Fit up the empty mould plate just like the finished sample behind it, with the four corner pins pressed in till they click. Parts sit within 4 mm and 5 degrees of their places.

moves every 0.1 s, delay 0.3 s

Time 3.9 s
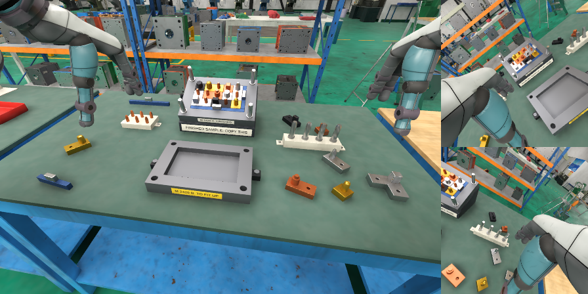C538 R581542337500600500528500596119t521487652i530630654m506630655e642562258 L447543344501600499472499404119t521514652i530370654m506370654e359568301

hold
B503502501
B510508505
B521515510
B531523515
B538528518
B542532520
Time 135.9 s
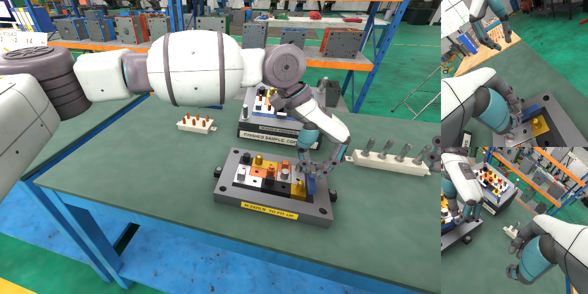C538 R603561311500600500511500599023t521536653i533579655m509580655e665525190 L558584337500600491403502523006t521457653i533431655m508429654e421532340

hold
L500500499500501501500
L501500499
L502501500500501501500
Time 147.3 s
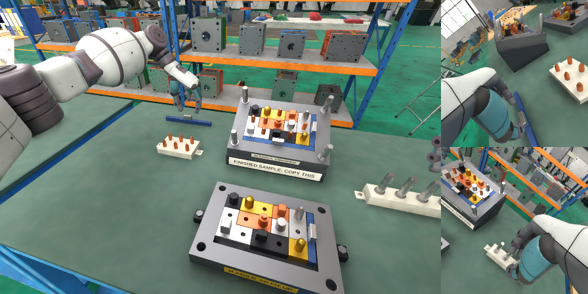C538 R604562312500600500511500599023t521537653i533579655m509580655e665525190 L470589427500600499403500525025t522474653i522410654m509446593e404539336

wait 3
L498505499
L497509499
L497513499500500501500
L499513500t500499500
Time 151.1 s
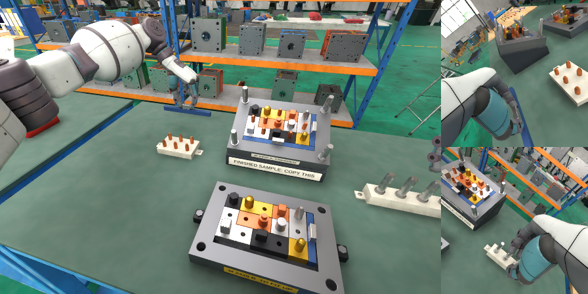C538 R604561312500600500511500599023t521536653i533579655m509580655e665525190 L469582426499600499403499525013t522466653i524420654m509445579e403536335

hold
hold
B499500500
B491500500
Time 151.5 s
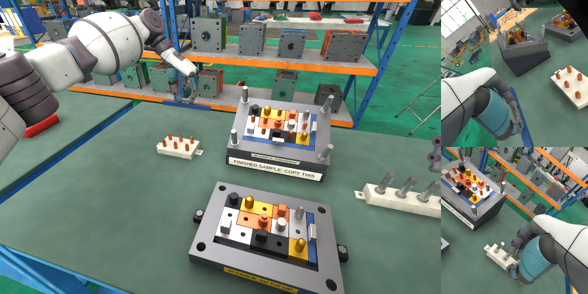C538 R604562311500600500511500599023t521537653i533579655m509580655e665525190 L469578427499600499403499525013t522466653i524420654m509445579e404534336

B477500500
B462500500
B451500499
B445500499
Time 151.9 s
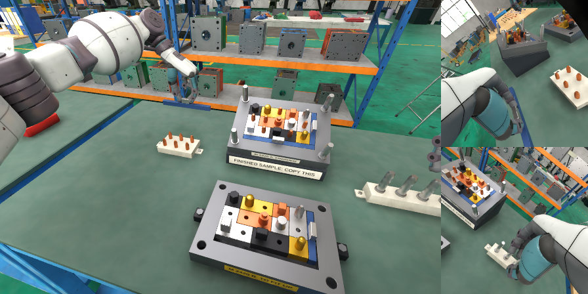C538 R603562311500600499511501599023t521537653i533579655m509580655e665525190 L469579426499600499403499525013t522466653i524420654m509445579e404534335

B445500499
B452500500
B463500500
B478500500
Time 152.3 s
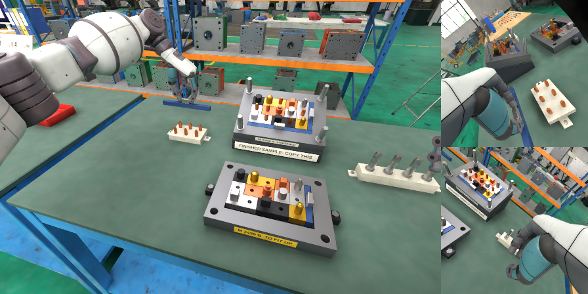C538 R604561312500600500511500599023t521537653i533579655m509580655e666525194 L469578427499600499403499525013t522466653i524420654m509445579e405534339

hold
hold
hold
hold
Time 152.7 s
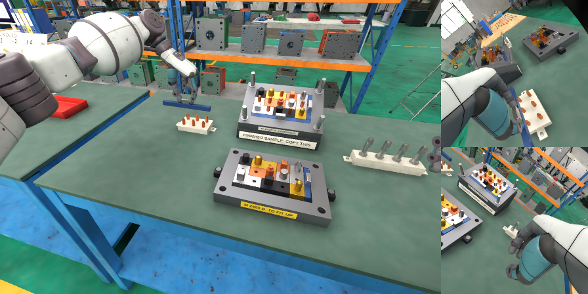C538 R604561312500600500511500599023t521537653i533579655m509580655e665526192 L469577427499600500403499525013t522466653i524420654m509445579e404534337

hold
hold
hold
hold
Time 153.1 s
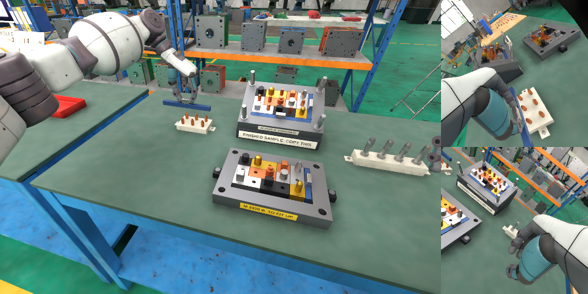C538 R604562311500600500511500599023t521537653i533579655m509580655e665525190 L469578426499600499403499525013t521466653i524420654m509445579e404534335

hold
hold
L501487498
L503476495
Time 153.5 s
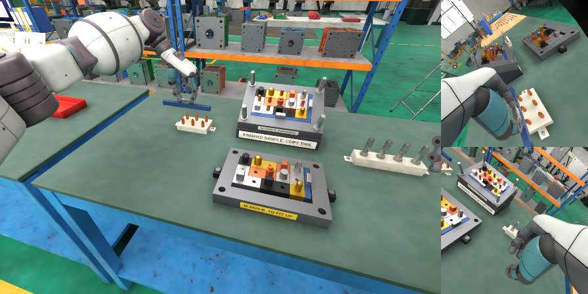C538 R604562311500600500511500599023t521537653i533579655m509580655e665525190 L469578426499600499403499525013t521466653i524420654m509445579e404534335

L508465488
L513461479
L519464469e481486491
L524470462e478488489
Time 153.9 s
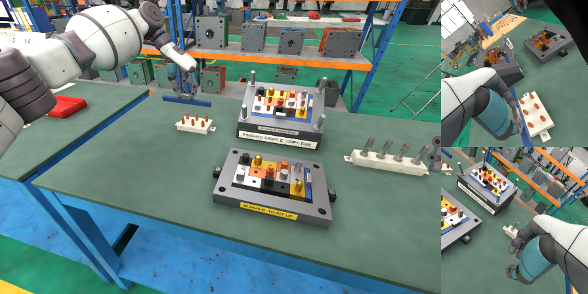C538 R604562311500600500511500599023t521537653i533579655m509580655e665525190 L470572425499600499403499525013t521466653i524420654m509445579e404532335

L527477458499500499500e480493491
L529483456e482497491
L529489455e485499493
L529491455e485498492
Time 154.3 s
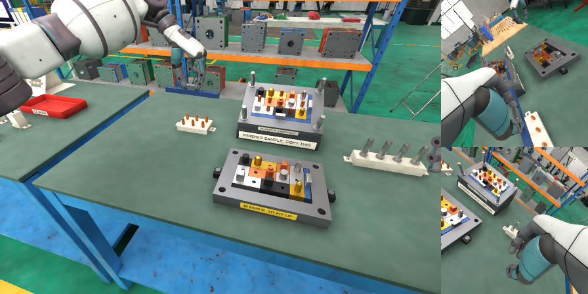C538 R604562312500600500511500599023t521537653i533579655m509580655e665525190 L479558412498600500403498525013t521466653i524420654m509445579e396527332

L529495454498500498500e488500494
L530496454e492500496
L530496454e493499496
L530499454e498499499
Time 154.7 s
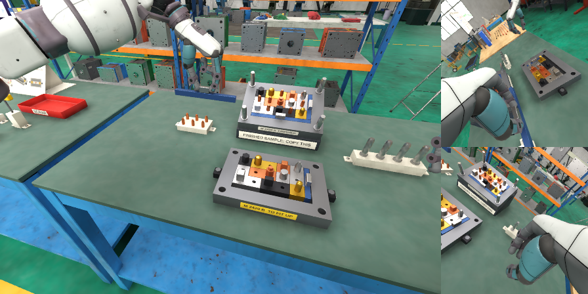C538 R604562311500600500511500599023t521537653i533579655m509580655e665525190 L491554392499600500403499525013t521466653i524420654m509445579e389525329

L530499454e500499500
L531499454e501497500
L530500454e502499501
L530499454499501498500e506498503
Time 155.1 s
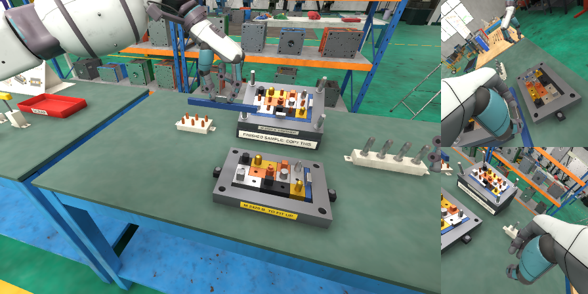C538 R604561311500600500511500599023t521537653i533579655m509580655e665525190 L504553372500600499403500525013t521466653i524420654m509445579e386525327

L530502455e508498504
L530502455498500499500e511495505
L529507455e510497505
L528514458e512500506
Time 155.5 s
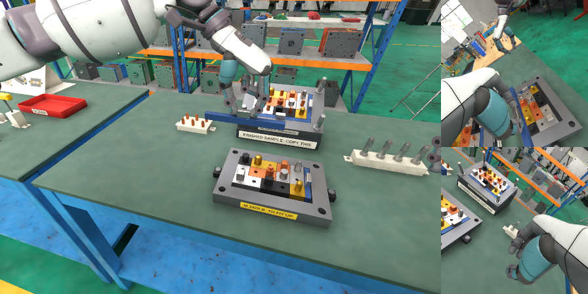C538 R604561311500600500511500599023t521537653i533579655m509580655e665525190 L517553353501600499403501526013t521466653i524420654m509445579e388523328

L524526465e511505506
L517537475e507513505
L509545488e501519503
L503546497e497521501
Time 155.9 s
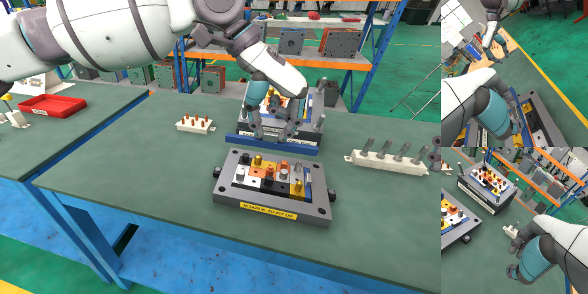C538 R604561312500600500511500599023t521537653i533579655m509580655e665525190 L529558334501600498403502526013t521466652i524420654m509445579e393522330

L500537501e496518500
L500525500500500499500e499513500
L501511500e499506500
L500502500e500502500
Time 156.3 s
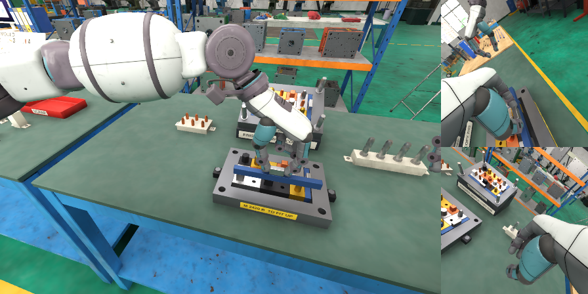C538 R604562312500600500511500599023t521537653i533579655m509580655e665525190 L532577329501600497403502526013t521466652i524420654m509445579e394529331

Le500500500
hold
L500499500
L500502500500500499500
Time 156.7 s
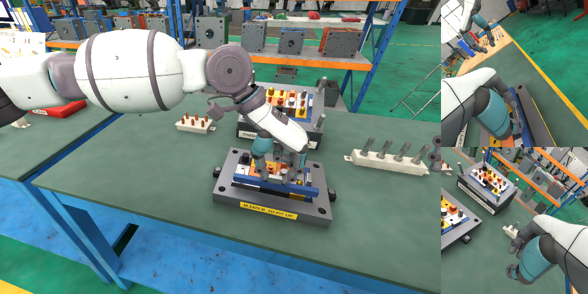C538 R603561311500600500511500599023t521537653i533579655m509580655e665525190 L533581329502600497403503526013t521466652i524420654m509445579e394532331

L499504500499500498500
L498505501499500497500
L498505501499500498500
L499504500
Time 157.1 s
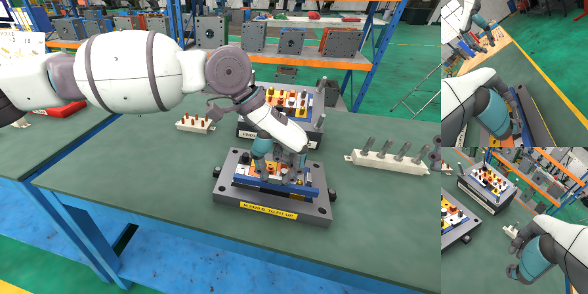C538 R603561311500600500511500599023t521537653i533579655m509580655e665525190 L533582329503600497403504526013t521466652i524420654m509445579e394532331

L500502500
L500502500
L500502500t503481495i503519494m500499500
L499501500
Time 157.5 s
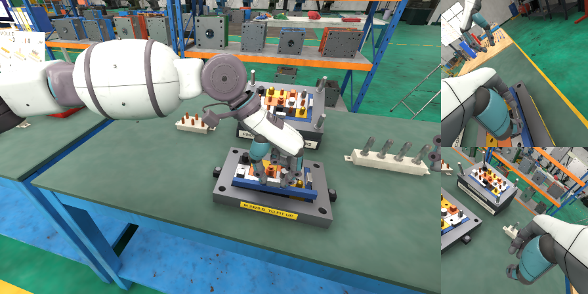C538 R603561311500600500511500599023t521537653i533579655m509580655e665525190 L532584329505600496404506526013t521466652i524420654m509445579e392535330

L498500500
L497499500
L497498500
L498499500
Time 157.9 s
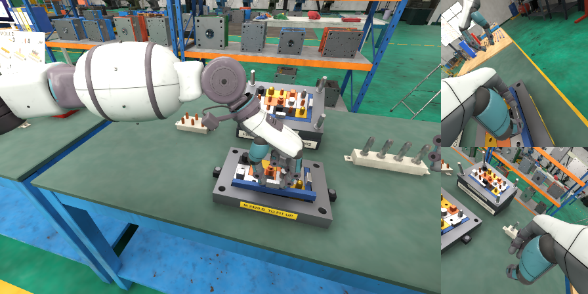C538 R603561311500600500511500599023t521537653i533579655m509580655e665525190 L532585329505600496404506526014t522466653i524420654m509444579e392536330

L500501500500500502500e503496501
L501502500e506494502
L501502500501500502500
L501502499501500503500
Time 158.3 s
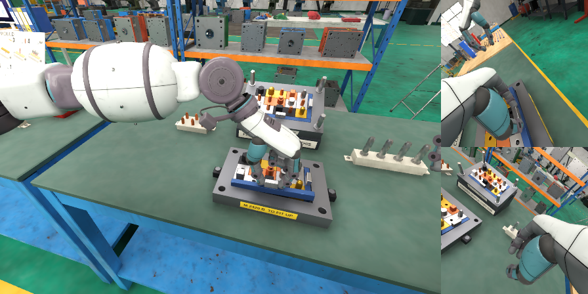C538 R603561311500600500511500599023t521537653i533579655m509580655e665525190 L531586329505600496404506526013t522466653i524420654m509444579e391536330

L501501500
L501503500
L500506500
L500506500
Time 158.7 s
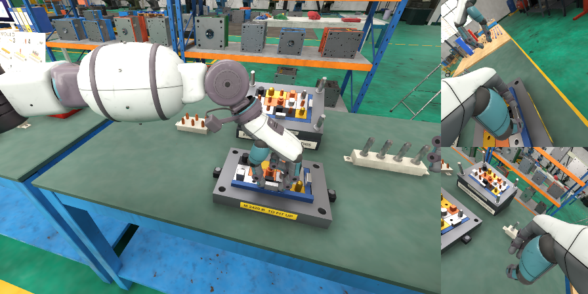C538 R604561311500600500511500599023t521537653i533579655m509580655e665525190 L532588329501600497403502526014t522466653i524420654m509444579e393535331

L500506500
hold
hold
L500501500t502486497i501515496
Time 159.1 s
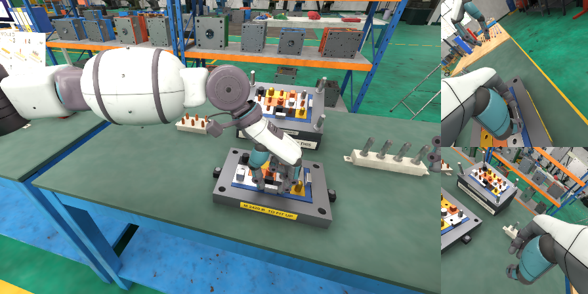C538 R604561311500600500511500599023t521537653i533579655m509580655e665525190 L532590329501600497403502526014t522466653i524420654m509444579e394536331

Lt501495499i501505499
L500500500t500501500i500499500
hold
Lt500501500i500499500
hold
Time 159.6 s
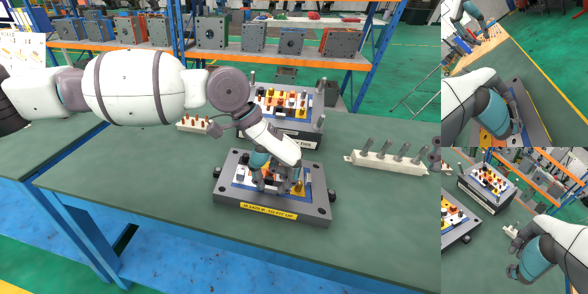C538 R604561312500600500511500599023t521537653i533579655m509580655e665525190 L532591329501600497403502526015t522467653i524419655m509444579e394536332

L500499500t500502500i500498500
L500497500t500497500i500502500m500502514
L500489500t501489498i501510498m500502511
L499480502t501481496i502518495m500501505
L494470510501496500500t501480495i502519494m500500496e495484497
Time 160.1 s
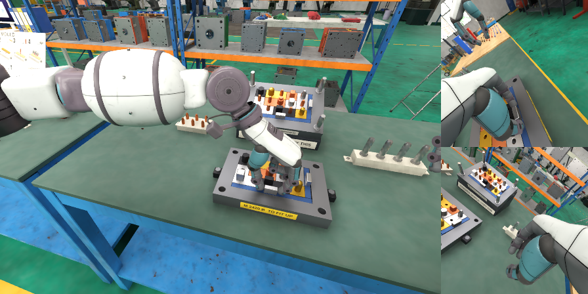C538 R604561312500600500511500599023t521537653i533579655m509580655e665525190 L532591329501600497403502526017t522469653i524417655m509444579e394536331

L487467520502492500500m500500496e489478493
L481472531503488500500t501493498i501506499m500500496
L476482539503486500500t499513504i498486505m499499507
L474492544503484500500
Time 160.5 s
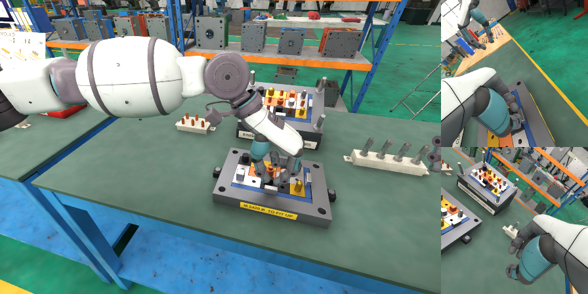C538 R603561311500600500511500599023t521537653i533579655m509580655e665525190 L531582331501600497403502523000t523453650i525433650m509446587e392532331

L474497545503483501500e480494488
L474499545504483501500e483494489
L474499545505484501500e485496490
L474500545504484501500e488499492
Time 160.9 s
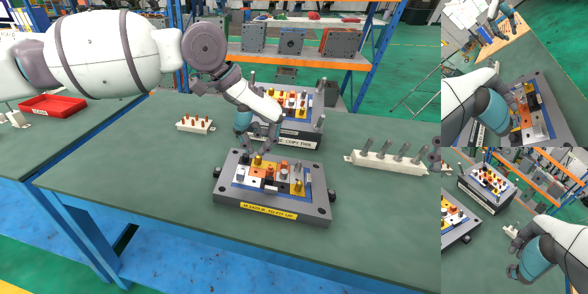C538 R604561312500600500511500599023t521537653i533579655m509580655e665525190 L521574347501600502400501503003t522459652i524424654m508446590e384528326

L474501545504483501500e490498493
L475501545504483502500e493498495
L475499545504483502500e495495496
L475500545504483502500
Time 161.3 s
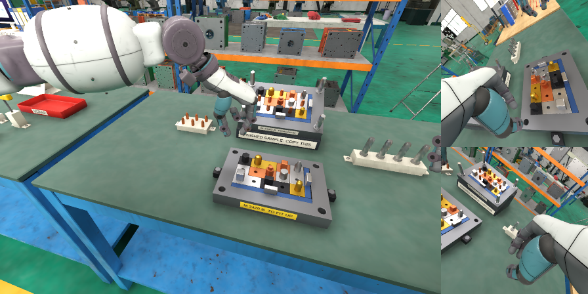C538 R604561311500600500511500599023t521537653i533579655m509580655e665525190 L510573367499600506402500479010t522464653i524420655m508445592e377526322

L475501545504483502500
L475504545504484503500
L476508544504484503500e503499502
L479517539504485503500e504502503
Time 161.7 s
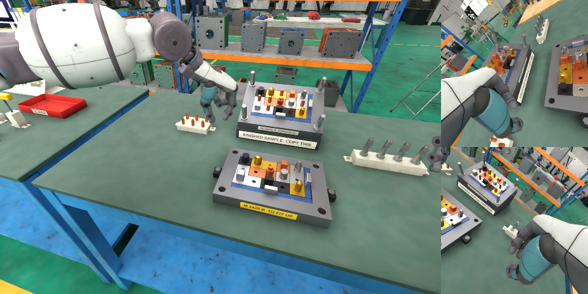C538 R604561312500600500511500599023t521537653i533579655m509580655e665525190 L498574387495599510411500455010t522464653i524420655m508445592e375525320

L483524532503488502500e505505504
L490526520502493502500
L496520509
L499512502
